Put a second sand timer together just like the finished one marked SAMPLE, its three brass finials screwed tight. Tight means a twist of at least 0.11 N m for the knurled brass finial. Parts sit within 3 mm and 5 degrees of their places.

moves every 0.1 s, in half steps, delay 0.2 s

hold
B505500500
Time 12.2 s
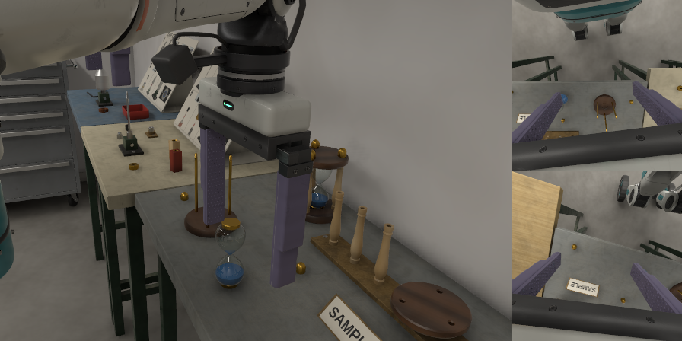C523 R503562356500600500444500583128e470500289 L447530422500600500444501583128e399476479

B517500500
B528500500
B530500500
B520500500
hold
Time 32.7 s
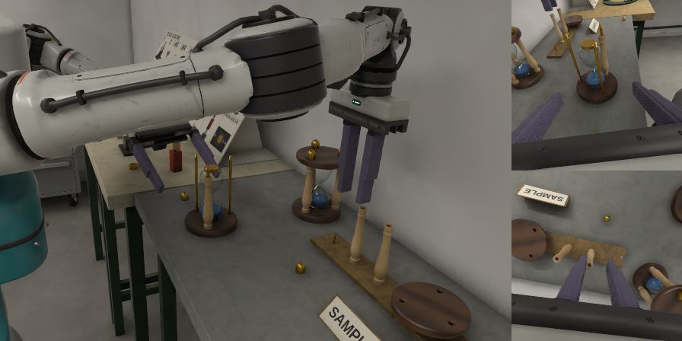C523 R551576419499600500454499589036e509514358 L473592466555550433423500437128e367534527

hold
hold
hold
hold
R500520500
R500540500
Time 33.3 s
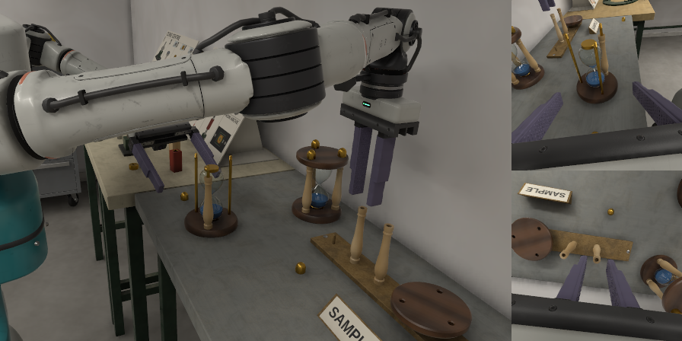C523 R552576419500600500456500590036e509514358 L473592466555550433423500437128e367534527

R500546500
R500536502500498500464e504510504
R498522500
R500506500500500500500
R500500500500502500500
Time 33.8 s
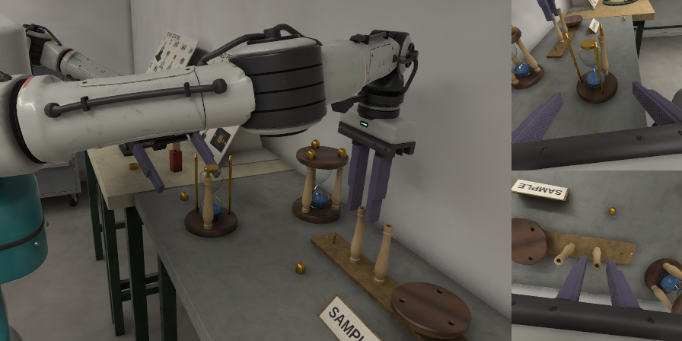C523 R552585419500600500455500589036e510517357 L473592466555550433423500437128e367534527

hold
hold
hold
hold
hold
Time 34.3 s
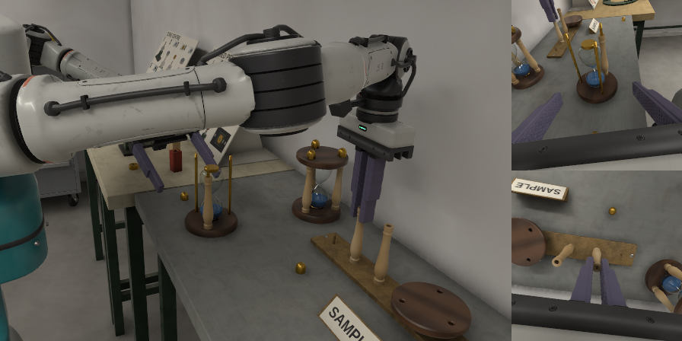C523 R552585419500600500456500590013e510518357 L473592466555550433423500437128e367534527

R500466500
R496432502
R473416517
R444420535
R417432554e487458521
R398444565e484458529
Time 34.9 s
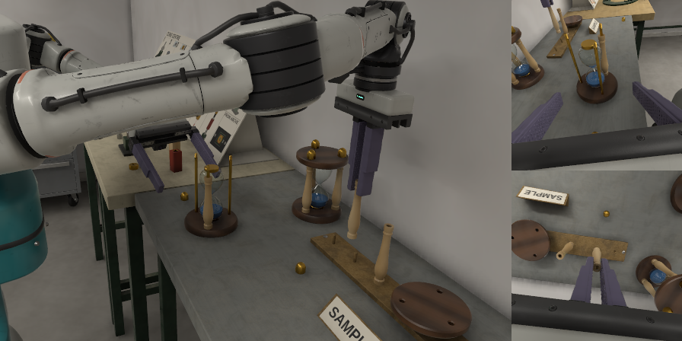C523 R546569423501600500456500590013e508511359 L473592466555550433423500437128e367534527

R390448568e482462535
R390448568e478464541
R390448568
R392448568
R394448568
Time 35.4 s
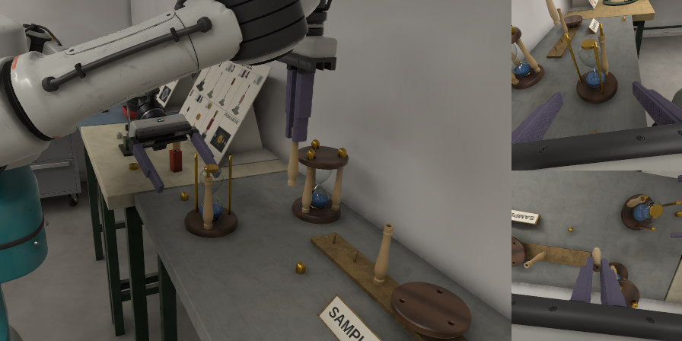C523 R517554441501600500456500590013e502500369 L473592466555550433423500437128e367534527

R398456565e459470562
R423484548e470482544
R454512530e489498523
R481516513
hold
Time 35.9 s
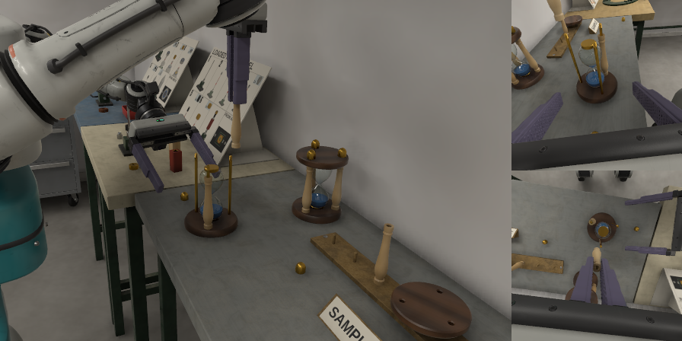C523 R494547456501600500456501590013e494495382 L473592466555550433423500437128e367534527

hold
hold
R500514500
R500528500
R500532500
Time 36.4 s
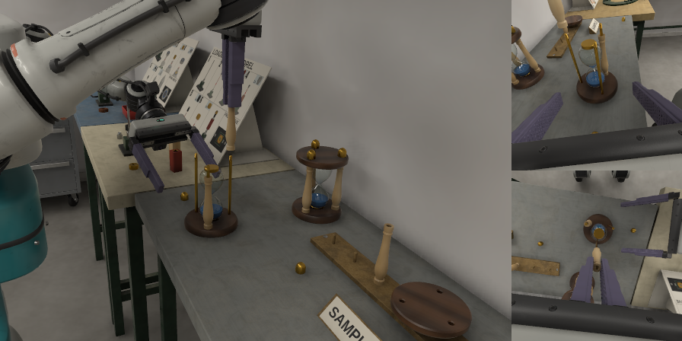C523 R494549456500600500456500590013e495495382 L473592466555550433423500437128e367534527

R500532500
R500552500
R502574502
R502588500e516534497
R500590500e514532497
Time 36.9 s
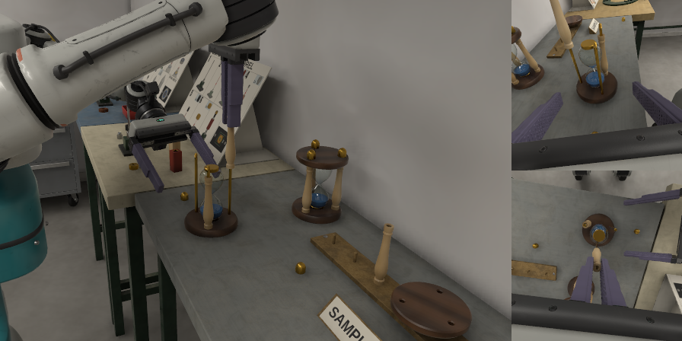C523 R494562456500600500456500590013e498501381 L473592466555550433423500437128e367534527

R498582498
R500568498
R500548500
R500530500
R500514500
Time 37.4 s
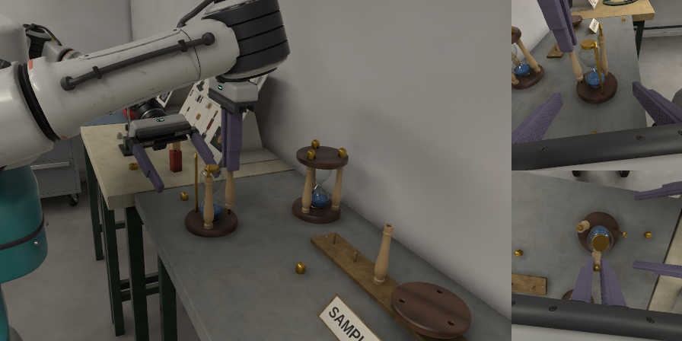C523 R494582456500600500456500590013e501510381 L473592466555550433423500437128e367534527

hold
hold
R500502500500500500519
hold
hold
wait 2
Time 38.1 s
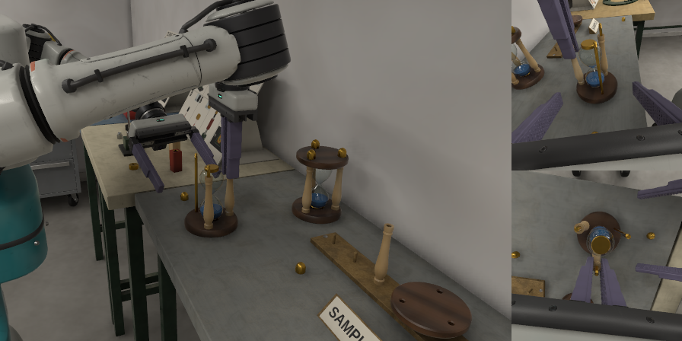C523 R494584456500600500456500590024e502511381 L473592466555550433423500437128e367534527

hold
R500482500
R500452502
R508432494500504500504
R525430479500512500500e497464478
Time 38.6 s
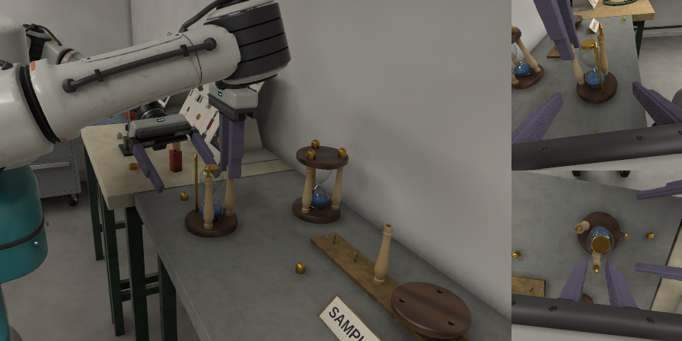C523 R494579456500600500456500590032e501509381 L473592466555550433423500437128e367534527

R552450457500524500500e506470458
R582484434500538500500
R598506423500544502500
R604514419498546502500
R602514419498548500500e515510435
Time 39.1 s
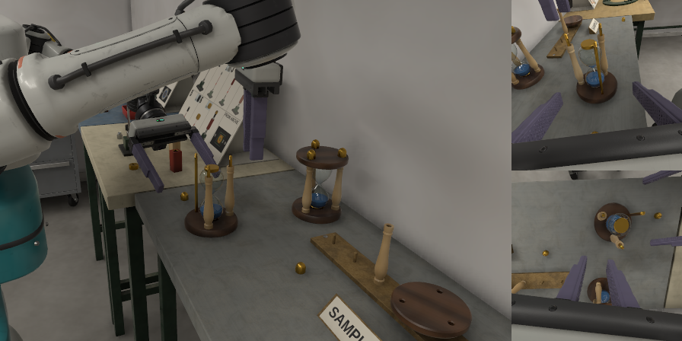C523 R510570443500600500481499598036e504505368 L473592466555550433423500437128e367534527

R602512419500548498500e511506439
R603510417500548498500e509510446
R603512417498548500500e506514456
R600514421498546500500e506514470
R598512423500544498500e505514476
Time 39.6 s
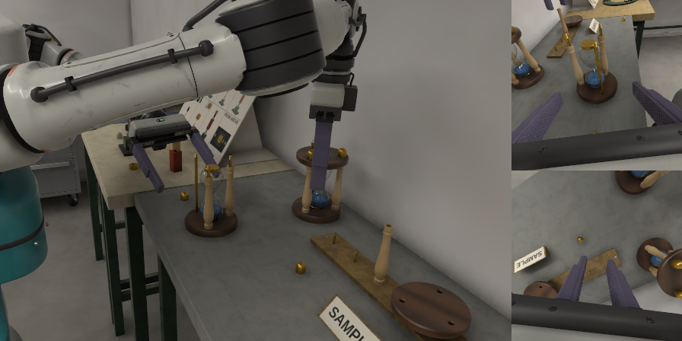C523 R539573421499600500526500597036e508508352 L473592466555550433423500437128e367534527

R586510432500538498500e503514482
R565508447498530498500e502510494
R540506468498518498500
R517502489
R504500498500502500500
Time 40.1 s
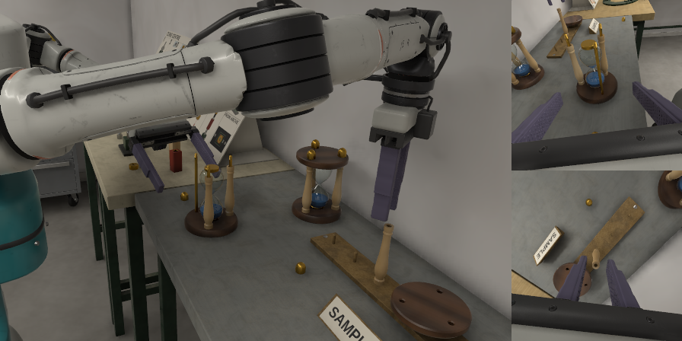C523 R559576405500600500555500584036e509511349 L473592466555550433423500437128e367534527

hold
R500500502
hold
R500510502
R500528500
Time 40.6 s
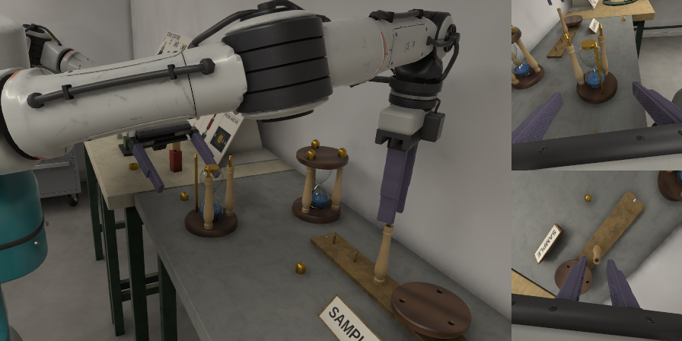C523 R559576405499600500556500583036e509512349 L473592466555550433423500437128e367534527

R500540500500498498500
R502540500
R500530500500500500464
R500514500
hold
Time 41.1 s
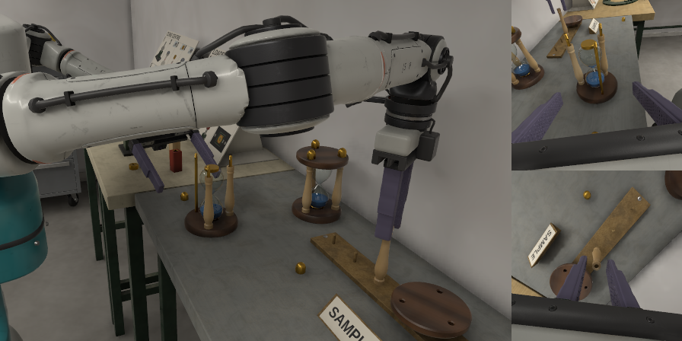C523 R559584405500600500555500584036e510516348 L473592466555550433423500437128e367534527

hold
hold
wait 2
R500468500
R496434504
R473420519e490460505
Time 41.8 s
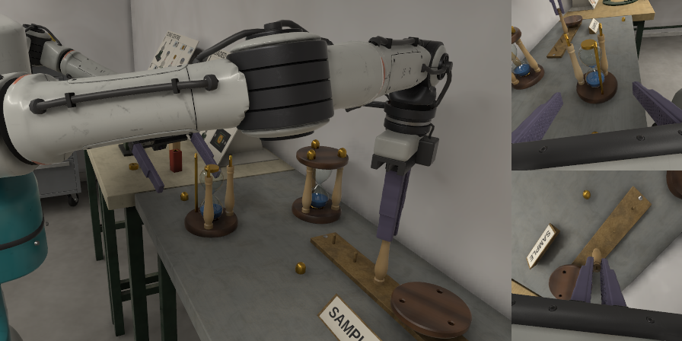C523 R559584405500600500555500583013e510515348 L473592466555550433423500437128e367534527

R444428535e488456505
R417442552e488460505
R398456565e489468511
R390462570e489470519
R388462570e488470529
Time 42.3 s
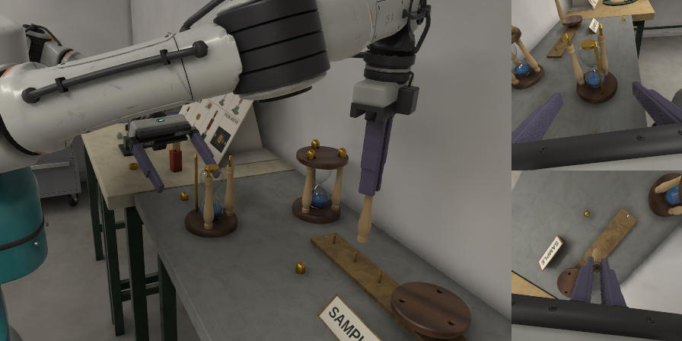C523 R545566414501600500555500583013e507504350 L473592466555550433423500437128e367534527

R388462570e486470539
R388462572e481468547
R388462572e479468553
R390462570e475468559
R390464570e469470564
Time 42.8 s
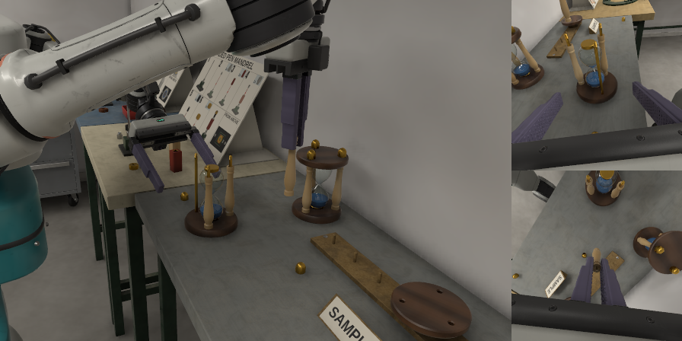C523 R515555433501600500555500583013e502495361 L473592466555550433423500437128e367534527

R390464570e462470568
R390462570e456472570
R398468565e454478568
R425494548e467490548
R456518528
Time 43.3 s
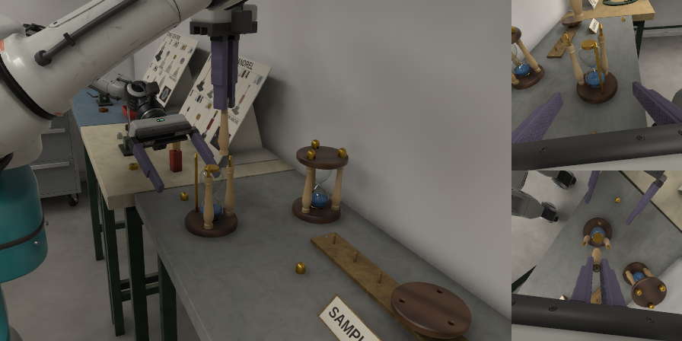C523 R485545452500600499555500583013e491488380 L473592466555550433423500437128e367534527

R481520511
hold
hold
hold
R502514500
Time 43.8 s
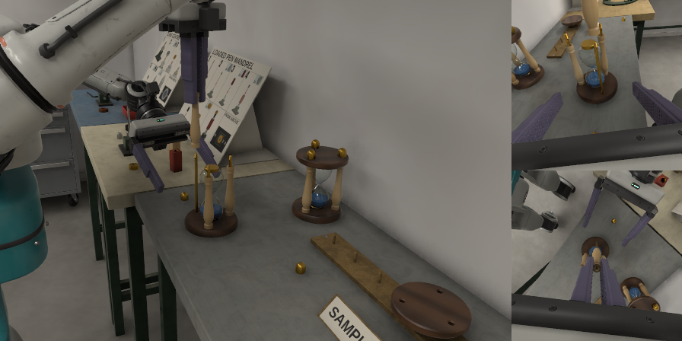C523 R476547457500600500555500583013e489488384 L473592466555550433423500437128e367534527

R502528500
R502532500
R500532500500498500500
R500552500
R500574500
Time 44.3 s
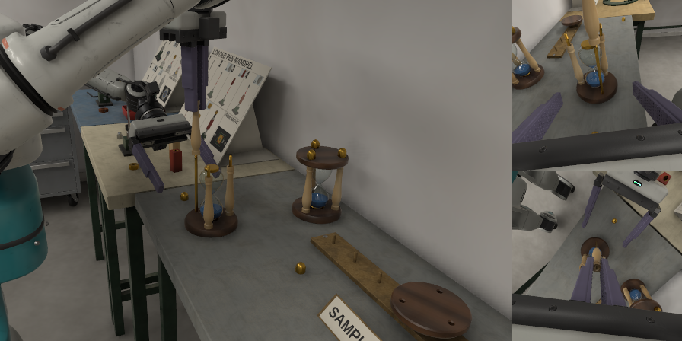C523 R476553457500600500555500584013e491491384 L473592466555550433423500437128e367534527

R500588500e516530505
R500588502e514530505
R498580500e512530507
R500570500e512530507
R500550500e508520504
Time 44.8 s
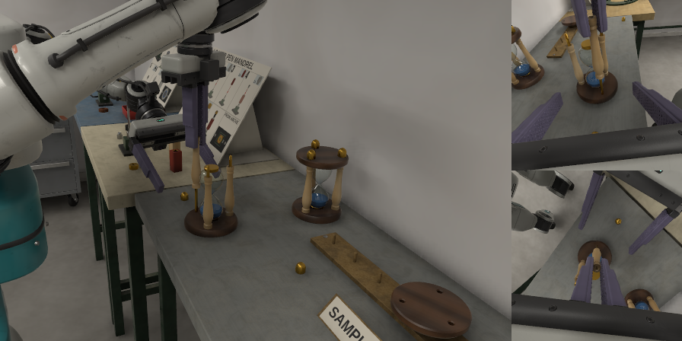C523 R476574457500600500554500584013e495499385 L473592466555550433423500437128e367534527

R500530500
R500514500
hold
hold
R500500500500500500519
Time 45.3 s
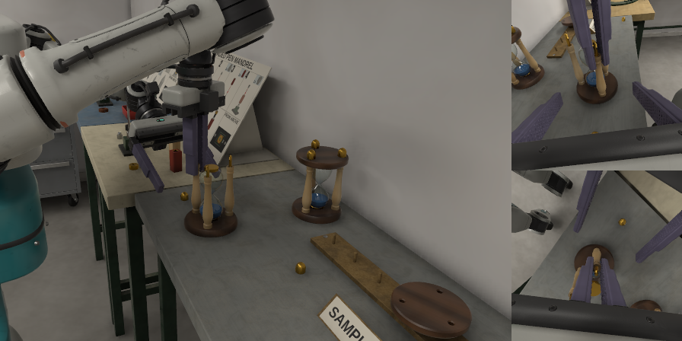C523 R476583457500600500554500584013e496502386 L473592466555550433423500437128e367534527

hold
hold
hold
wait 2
R500484500
R500456500
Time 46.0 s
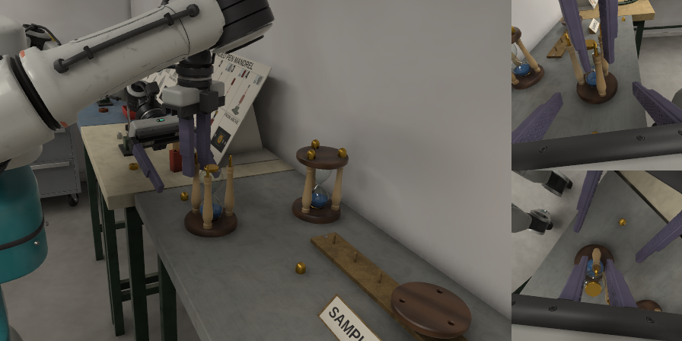C523 R476583457500600500554500584032e496502386 L473592466555550433423500437128e367534527

R510436493500500500540
R525436479500498500540
R550458459500496500540
R577496438500494500540e532502430
R596522425500494500540e536514418
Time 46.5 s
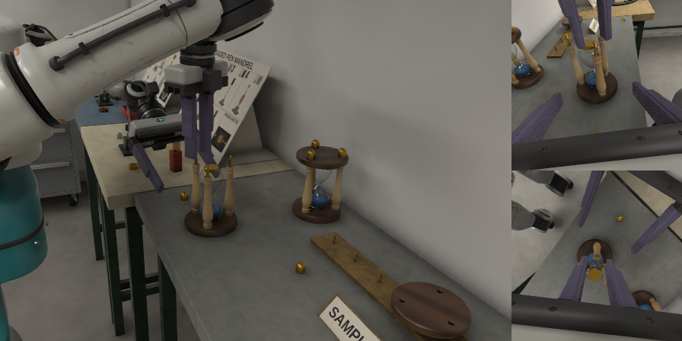C523 R480570454500600500553500585032e497497379 L473592466555550433423500437128e367534527

R598528421500494500540e534524418
R598528421498494500540e528526419
R596528421498492500540e522528425
R596528421498492500520e516526429
R598528419498494500500e510524432
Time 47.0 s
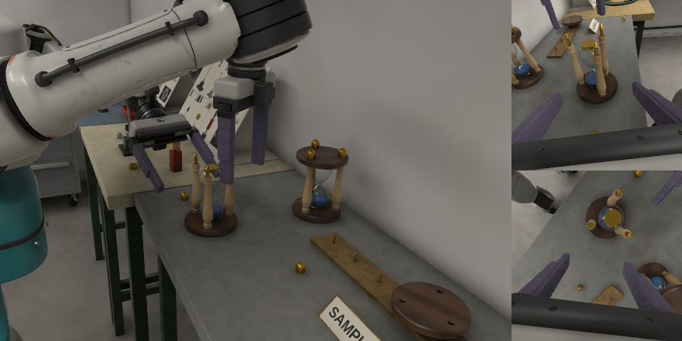C523 R506576434500600500548500588119e506503356 L473592466555550433423500437128e367534527

R598526421500494500500
R598528421500494498500
R598526421498494498500
R598526421498492498500e502522466
R598526423500492500500e499518472
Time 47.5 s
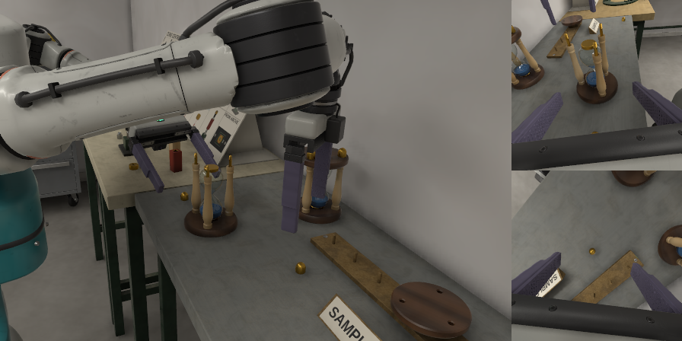C523 R533583412500600501542500591128e508511340 L473592466555550433423500437128e367534527

R598528423500494500500e501522482
R596528423498494498500e503524490
R594526425498494498500e504522502
R581522436500494498500
R563516451
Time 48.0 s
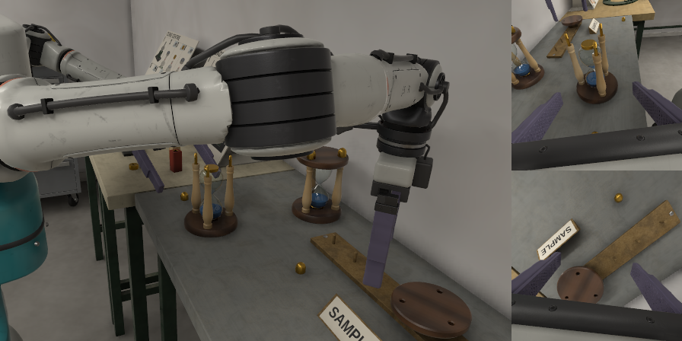C523 R559591391499600500536500593128e509517336 L473592466555550433423500437128e367534527

R538510472498496498500
R517504491
hold
hold
hold
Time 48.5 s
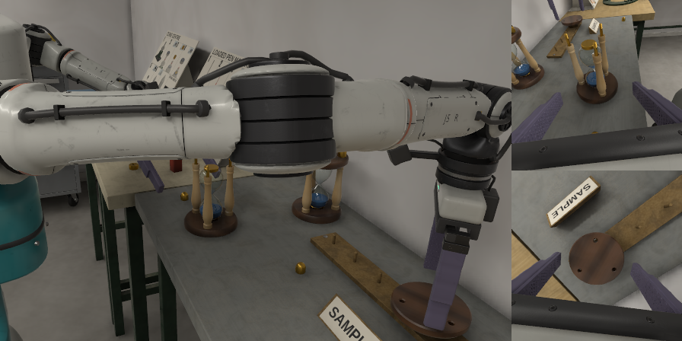C523 R571594381499600500533501594128e510521339 L473592466555550433423500437128e367534527

R500518500
R500538500
R500544498
R500538500500500498472
R498522500
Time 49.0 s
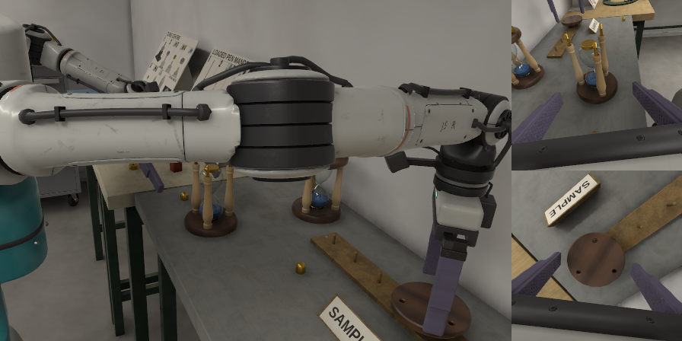C523 R571599381500600499533501594128e510523339 L473592466555550433423500437128e367534527

hold
hold
hold
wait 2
R496472504500502500500
R485446513e496472494
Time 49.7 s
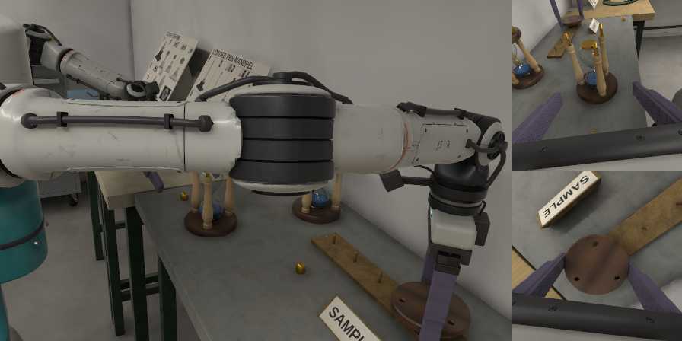C523 R571603381501600499533500594109e510524338 L473592466555550433423500437128e367534527

R456444538502508500500e493462486
R423456560500512502500e493464488
R408460573500514502500
R406460577500516502500
R404460577500516502500
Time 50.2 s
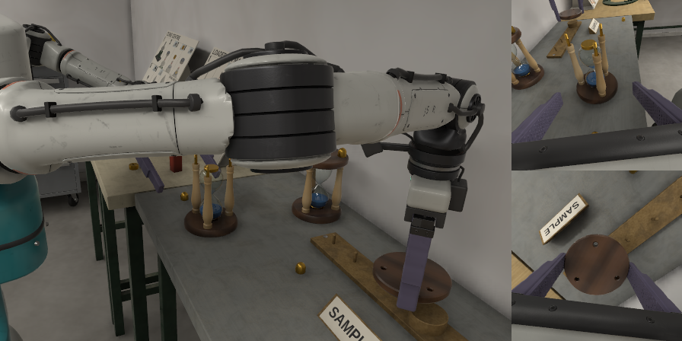C523 R559592391501600499539500592109e508516335 L473592466555550433423500437128e367534527

R404462577500514502500e497470524
R404460577502514502500e496466532
R404460577502514502500e496468538
R404460577500514500500e495470548
R406462575500516500500e493468556
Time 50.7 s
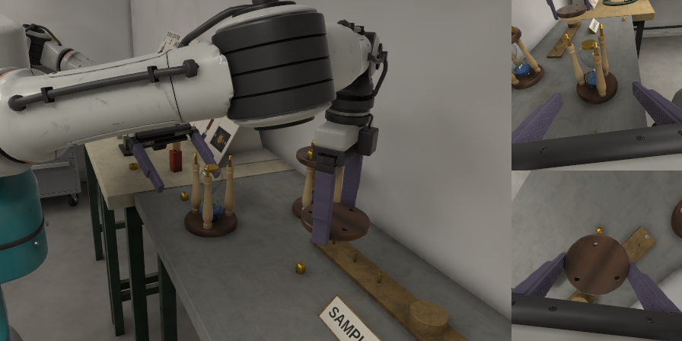C523 R533581411501600500552500585109e507508342 L473592466555550433423500437128e367534527

R406462577502516502500e489466559
R406462575502514502500e485466565
R408462573500514500500e480468567
R416468570500514500500e479474565
R439494551502510502500e485488549
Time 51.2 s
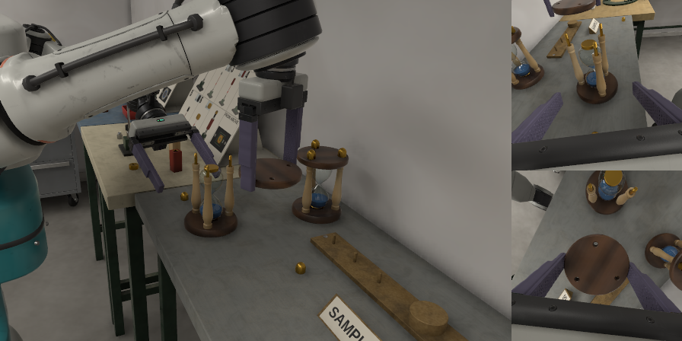C523 R507570432501600499564500577109e504499359 L473592466555550433423500437128e367534527

R464518528502506502500
R485520509
hold
hold
hold
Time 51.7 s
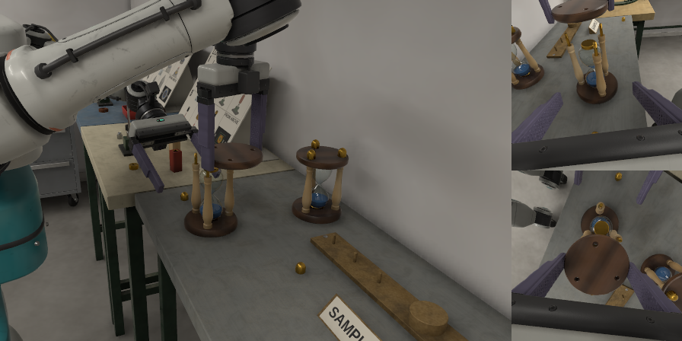C523 R495571441500600500569500572109e502497367 L473592466555550433423500437128e367534527

R479500523
R456502544
R447502549
R456504544
R475512525
